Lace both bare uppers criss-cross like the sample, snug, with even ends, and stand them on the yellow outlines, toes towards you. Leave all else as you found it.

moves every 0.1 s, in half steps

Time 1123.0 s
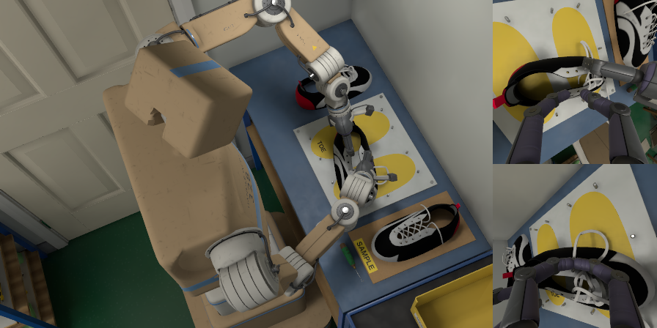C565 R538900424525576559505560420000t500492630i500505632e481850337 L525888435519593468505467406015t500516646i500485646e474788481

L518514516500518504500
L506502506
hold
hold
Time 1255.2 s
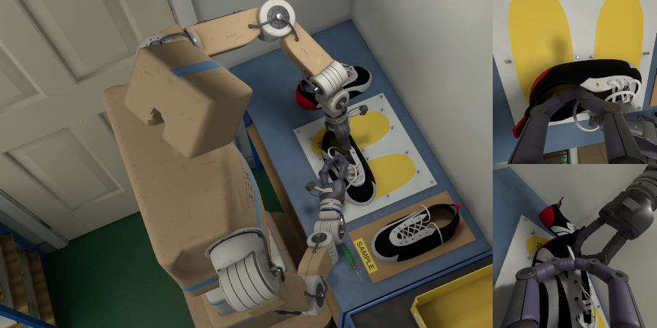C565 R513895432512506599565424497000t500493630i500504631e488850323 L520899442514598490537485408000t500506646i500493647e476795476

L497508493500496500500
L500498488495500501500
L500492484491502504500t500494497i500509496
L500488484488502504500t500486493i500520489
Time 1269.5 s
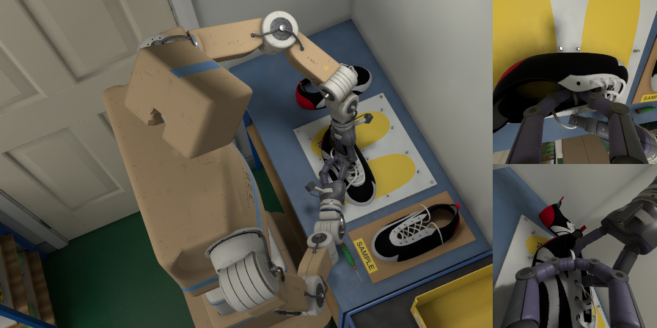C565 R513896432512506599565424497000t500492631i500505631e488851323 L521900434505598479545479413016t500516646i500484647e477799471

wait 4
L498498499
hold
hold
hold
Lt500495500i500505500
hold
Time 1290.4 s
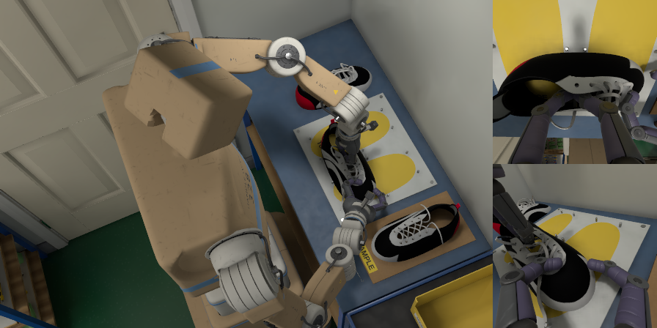C565 R536904413531545584586525455034t500475630i500525631e487851309 L521900434495600498545500411000t500504647i500493647e482799453

L500480500502494504500
L499478502
L495476504502500497500
Rt500500502 L494472506501504491500
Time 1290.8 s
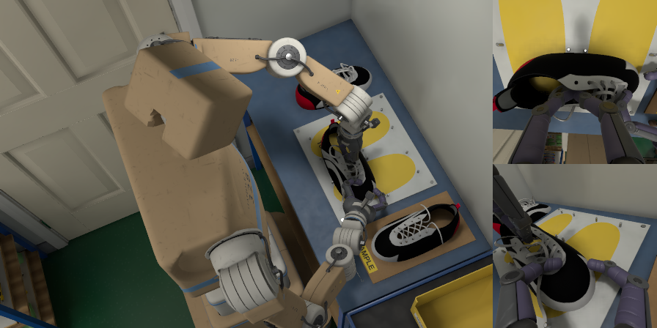C565 R536904413531545584586525455034t500474630i500525631e487851309 L521897434494600499548502412000t500504647i500493647e483797453

L495466509502508489500
L493462507502510492500
L495462504503512495500
Rt500499501 L498460499501510498500
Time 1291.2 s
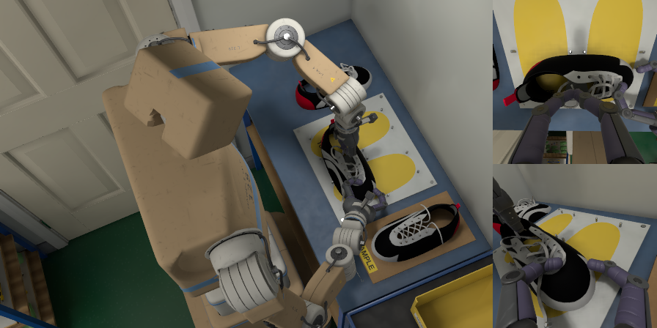C565 R536904413531545584586525455034t500475630i500525631e487851309 L521890436501600501542501409000t500504647i500493648e482791460

L505460489492508498500
L511462478483506494500
L513468475471504489500
L509472477460504485500
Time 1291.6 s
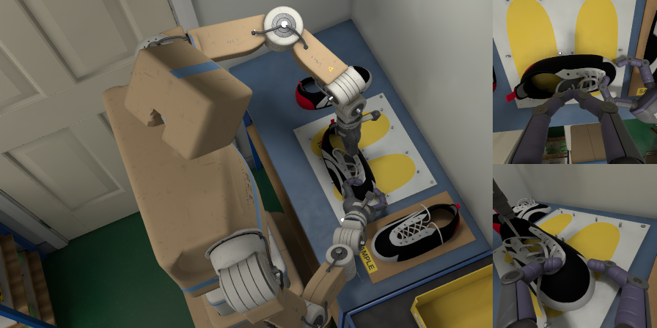C565 R536904413531545584586525455034t500474630i500525631e487851309 L523883432503600494537493408000t500504647i500493648e481787466

L508478484443502479500
L505484489428502472500
L503490495419500467500
L502492497418498466500
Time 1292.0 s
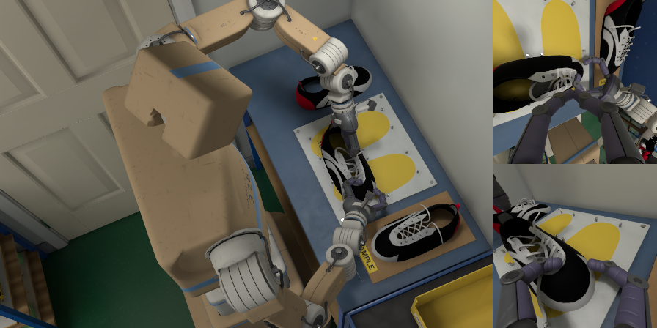C565 R536904413531545584586525455034t500474630i500525631e487851309 L525879427519583447530444423000t500503646i500493648e468795489

L503496499432498470500
L501498503449498476500t500501500i500503499
L500498500471500487500t500502499i500502499
L498500499
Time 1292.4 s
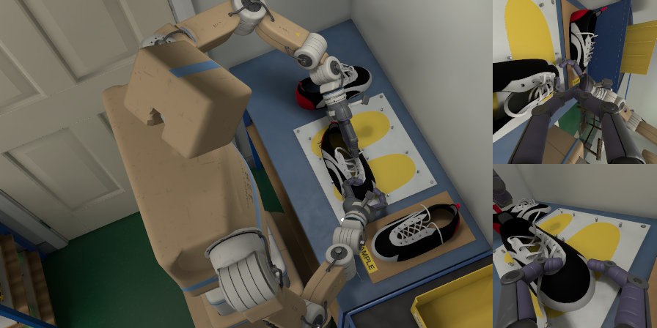C565 R536904413531545584586525455034t500475630i500525631e487851309 L526878427530556423521417448000t500505647i500493648e457808495

Lt500498498i500506497
Lt500496498i500507497
hold
hold
Rt500498502
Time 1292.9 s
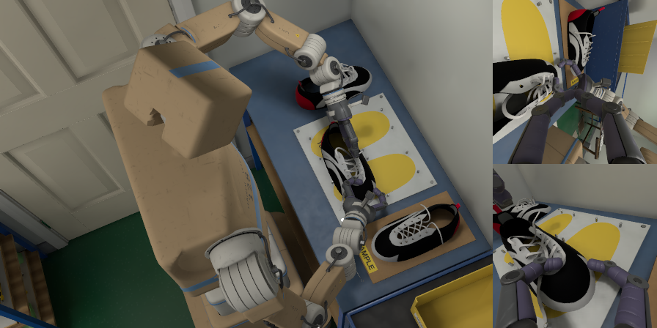C565 R536904413531545584586525455034t500475630i500525631e487851309 L526878427531553421520415451000t500507646i500494647e457809495

L495500501512498496500t500498499i500504498
L491502504535498493500t500504499i500497499
L487506506556496489500t500511500i500489500
L487510506569494486500t500513500i500487500
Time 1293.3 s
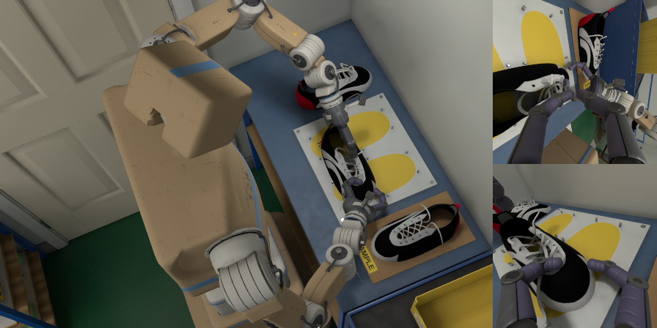C565 R536904413531545584586525455034t500474630i500525631e487851309 L525880428536570439516431430008t500513646i500488647e457804497

L487516506573490484500t500509500
L492518502572486486500t500504500i500495500
L494520499569480486500
L498522496565476486500
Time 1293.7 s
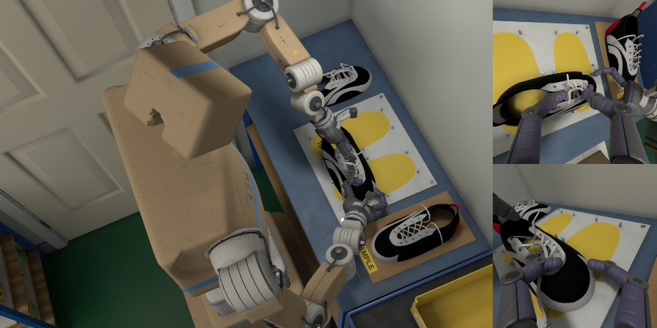C565 R536904413531545584586525455034t500474630i500525631e487851309 L523885430549585482520469407022t500520646i500481647e466799490

L500518496552478487500
R496504500 L500508496534484490500t500499500i500501500
L499502497516492496500
L498502499507496500500
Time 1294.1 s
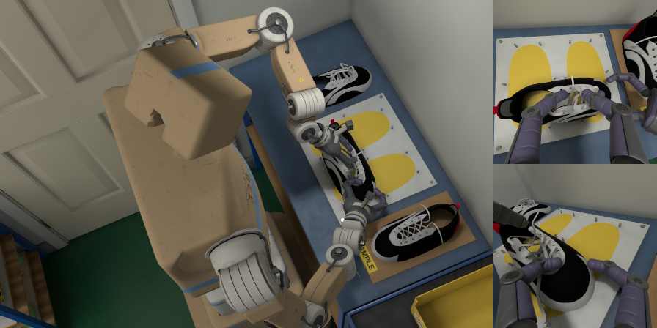C565 R536904413531545584586525455035t500474630i500525631e487851309 L524887430555584504527488404021t500519646i500482647e474802476

L497500501
hold
hold
Rt500499501 L502506501503498495500
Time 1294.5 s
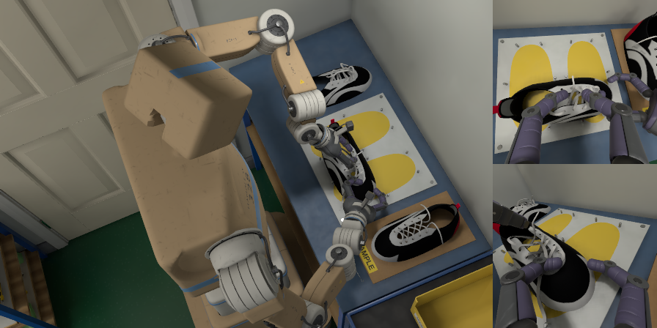C565 R536904413531545584586525455035t500474630i500525631e487851309 L524887430555584506527488405020t500519646i500482647e475802474

L506514501506498490500
L508520502508498486500
L508520502509498485500t500495500i500505500
L505516503507498488500
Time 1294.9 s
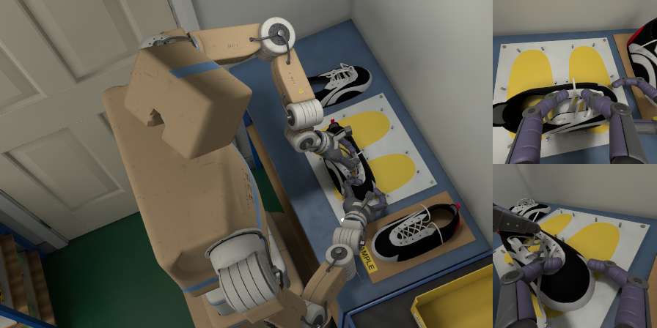C565 R536904413531545584586525455034t500474630i500525631e487851309 L526891430562578511528491404016t500516646i500484647e475806471

L503508502505498491500t500495500i500506500
Lt500495500i500506500
Lt500495500i500506500
Lt500495500i500506500
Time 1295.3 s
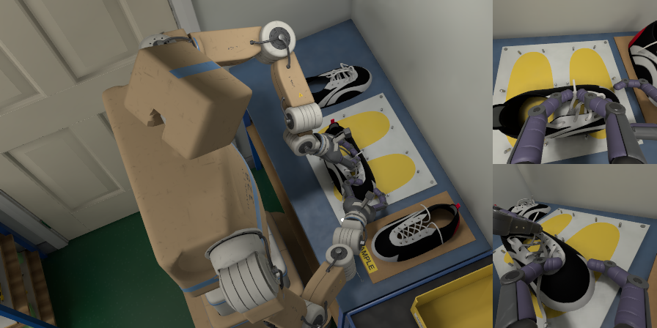C565 R536904413531545584586525455034t500474630i500525631e487851309 L527892430564576513529492405003t500510646i500491647e475807470

Lt500495500i500506500
Lt500495500i500506499
Lt500494500i500507499
Lt500493499i500508499
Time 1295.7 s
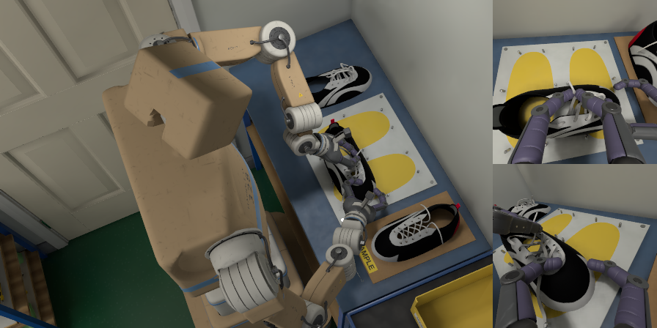C565 R536904413531545584586525455034t500474630i500525631e487851309 L527892430564576513529492405000t500508647i500492648e475807470

Lt500493497i500510496
Rt500500501 Lt500483491i500525487
Lt500475485i500536477
Lt500474485i500537475
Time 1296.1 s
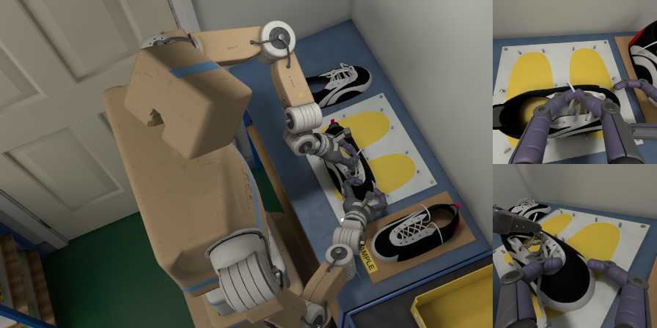C565 R536904413531545584586525455034t500475630i500525631e487851309 L527892430564576513529492405000t500505646i500495647e475807470

hold
hold
L496486500499500502500
L496476500498500503500
L496468500497500505500
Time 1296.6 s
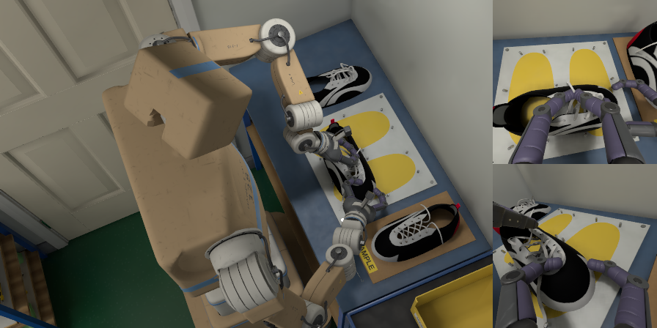C565 R536904413531545584586525455034t500475630i500525631e487851309 L526889430562577512529492405000t500505646i500495648e475806471

L497466498497500505500
L495464497498500508500
L494464499496500510500
L494470499496500510500
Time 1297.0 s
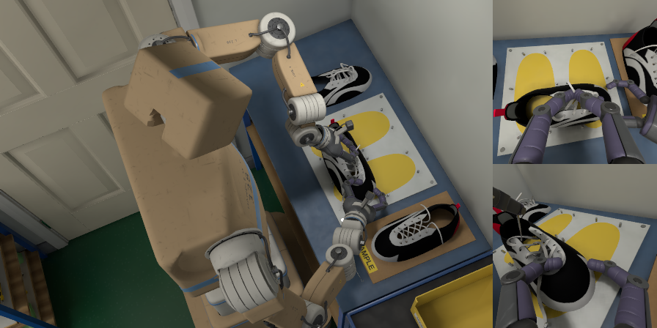C565 R536904413531545584586525455034t500475630i500525631e487851309 L526883430558581510529491405000t500505646i500495648e476803472

L496478500499500506500
L497486501
Rt500499501 L497492501499500502500
Rt500499500
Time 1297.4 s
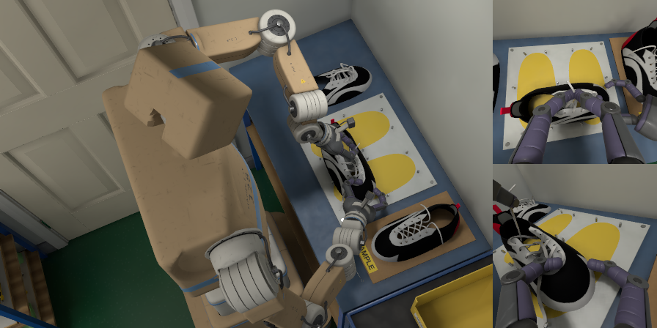C565 R536904413531545584586525455034t500475630i500525631e487851309 L525881430556582509529491405000t500505646i500495648e476801473

hold
hold
Rt500499501 L498496499
L499492497
L502490497
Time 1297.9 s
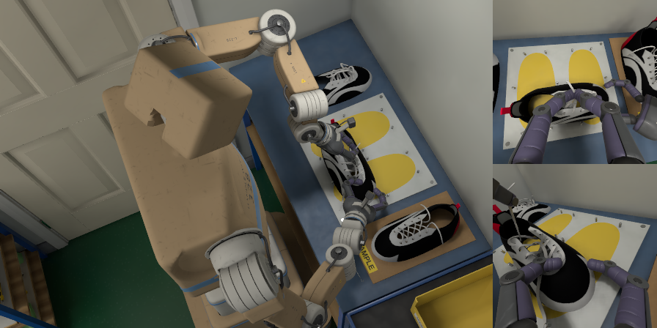C565 R536904413531545584586525455034t500474630i500525631e487851309 L526880430556583509529491405000t500505646i500495648e476801472

L502490497
L504488498
L501488498
L501488498
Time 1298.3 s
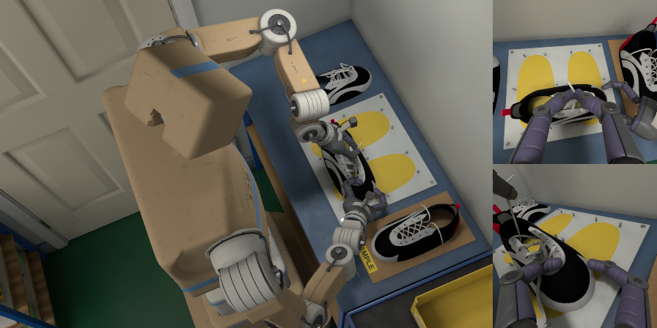C565 R536904413531545584586525455035t500474630i500525631e487851309 L527878429556583509529491405000t500505646i500495648e477800472

L501488498
L502488497
Rt500499502 L502490497
L502490497
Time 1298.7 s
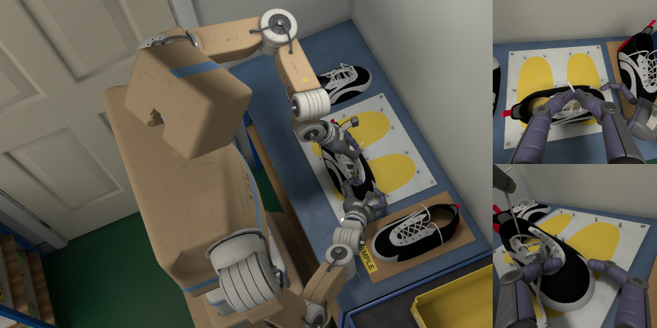C565 R536904413531545584586525455034t500474630i500525631e487851309 L527877428556583509529491405000t500505646i500495648e477799471

L501488498
L501488498
L503488499
hold
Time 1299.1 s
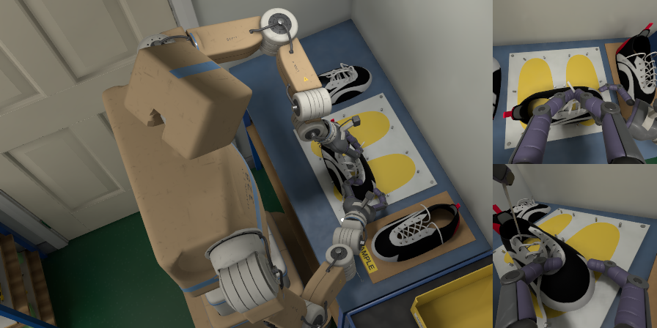C565 R536904413531545584586525455034t500474630i500525631e487851309 L528875428556582509529491405000t500505646i500495648e478798471

Rt500500501 L497498501
hold
L495500501
hold
Rt500499501
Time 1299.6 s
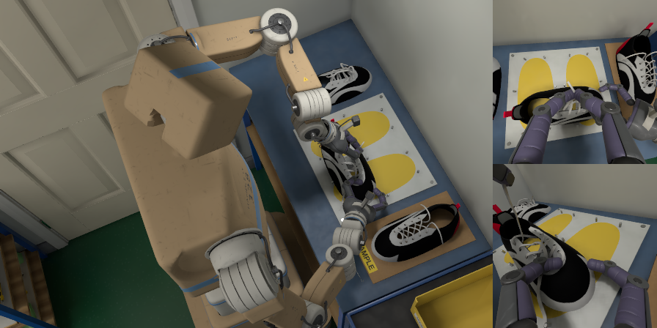C565 R536904413531545584586525455034t500475630i500525631e487851309 L528875428556583509529491405000t500505646i500495648e478798471

hold
L500496500
L501492498
L501490498
L501488498
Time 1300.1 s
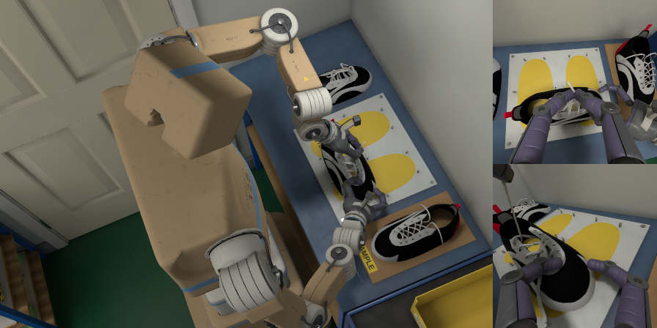C565 R536904413531545584586525455034t500474630i500525631e487851309 L529874428556582509529491405000t500505646i500495648e478797470

L501488498
L502488497
L502490497
L502490497
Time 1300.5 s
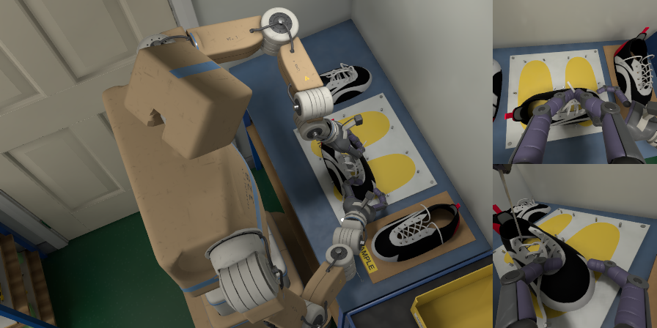C565 R536904413531545584586525455034t500474630i500525631e487851309 L530873427556583509529491405000t500505646i500495648e479796470

hold
L497496501
hold
L495500501
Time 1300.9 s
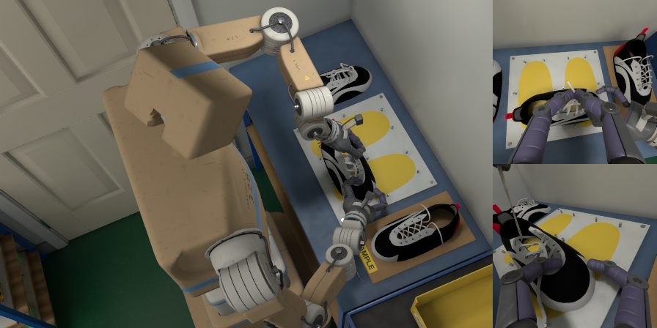C565 R536904413531545584586525455034t500474630i500525631e487851309 L530872427556582509529491405000t500505646i500495648e479796470

hold
L497498501
hold
L486494503493502503500
L467492508481508507500
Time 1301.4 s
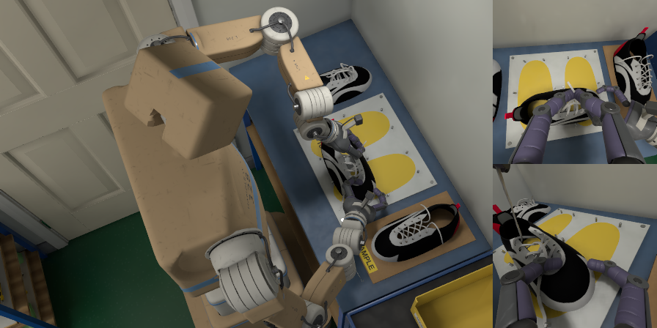C565 R536904413531545584586525455034t500474630i500525631e487851309 L529872427555583508529490405000t500505646i500495648e478796471

L448490513469514512500
L432492515460518515500
R496502500 L428500510456516518500
R496498500 L429510506455510517500
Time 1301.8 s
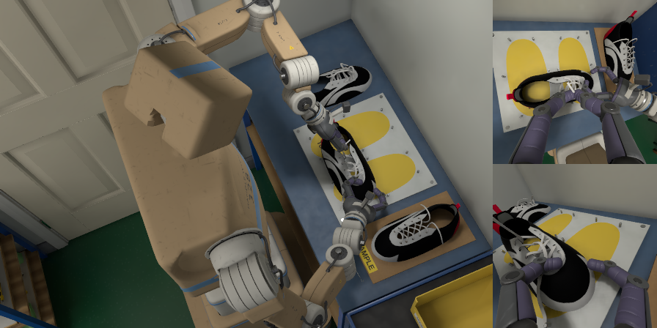C565 R536904413531545584586525455034t500474630i500525631e487851309 L517872429546587481521469407000t500505646i500495648e465797491

R496486500 L433522502456504518500
R494468499 L436532498456500518500
R486456496488498504500t500501499i500498499 L440540498458498519500
R471456494467494515500t500503498i500495498 L447548498462496519500
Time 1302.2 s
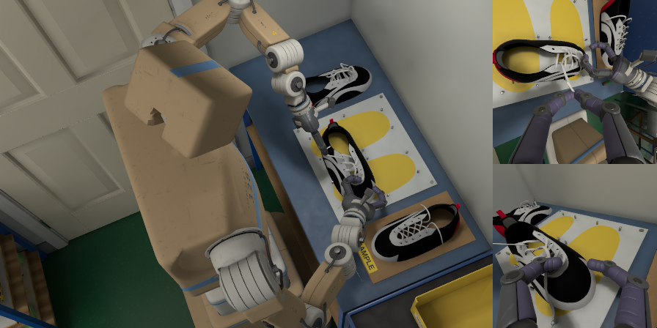C565 R535899413530548582586524455034t500474631i500525631e487851307 L503878429534583455527446420000t500505646i500495648e448805503

R458466493447490522500t500501499i500499500 L458554500470494519500
R454480491432484524500t500502499i500497499 L467562504476494520500
R452498490421478518500t500503500i500498501 L475558503481494519500
R456516487418474508500t500501500i500498500e531468660 L482546503486494515500
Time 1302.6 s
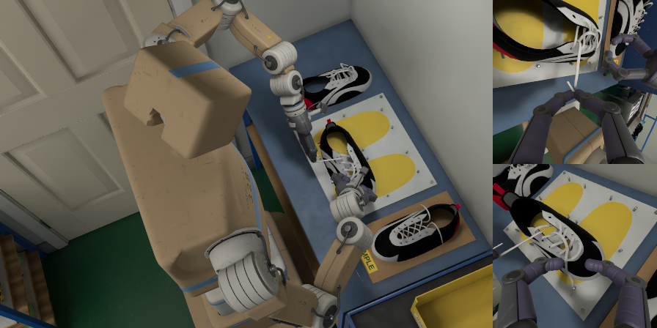C565 R525897411513582556587517454028t500477629i500522630e497848318 L496890429525578442538437432000t500505646i500495648e442812503

R457526490426470502500t500502500i500495499e493470657 L488528500492496509500t500478487i500532479
R454528495440470498500t500504501i500496501e481470627 L494510499t500492494i500515490
R465524495457478497500e490472581 Lt500508499i500494498
R483512494478490498500t500504500i500498501 Lt500514500i500486499
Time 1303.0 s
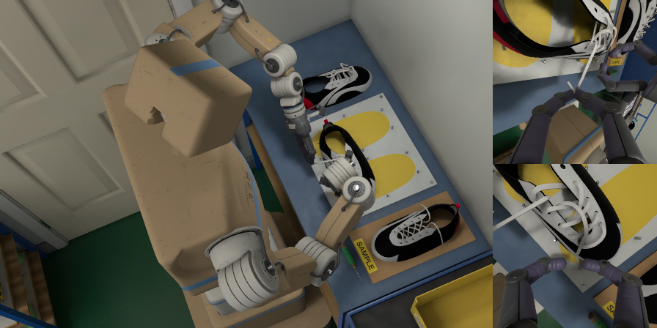C565 R518902409507597522594501466021t500480630i500518630e495843342 L495894430523576440542436435000t500506646i500495647e441814503

Rt500500499i500498499 L499496497t500515501i500484500
Rt500502498i500495497 L498496499
R498498499t500499500i500498500 L494484506500496504500t500503500i500496500
Rt500502500i500496499 L489464519499492509500t500499500
